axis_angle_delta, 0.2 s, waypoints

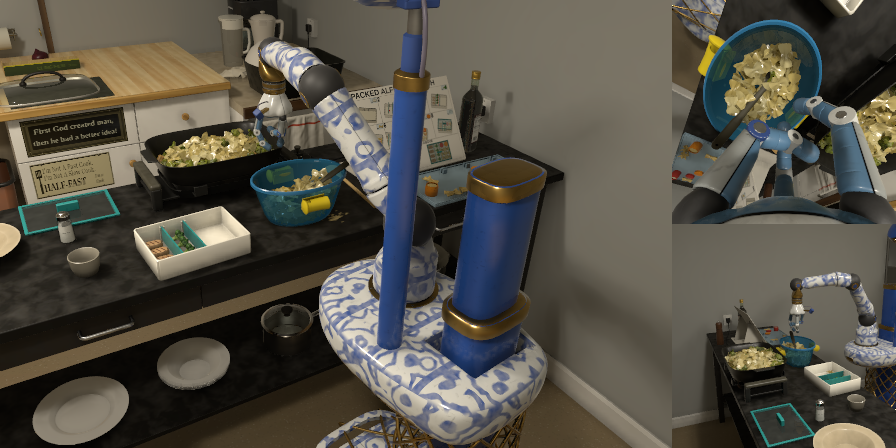R 584 0 1054, -1 0 -100, 100 -1 -1, 31, tips 0 29 103, 18 10 146, -18 10 147. Base. Camera -725 826 1690, 68 -54 -50, -61 -79 2

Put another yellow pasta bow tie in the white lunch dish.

position: 0.0 -0.1 0.0; rotation: 0.99 -0.12 -0.04 0.1; gripper: 3.1; thumb: 0.0 0.0 -0.1; index: 0.0 0.0 0.0; middle: 0.0 0.0 0.0
base: 0.2 -4.7 -3.7
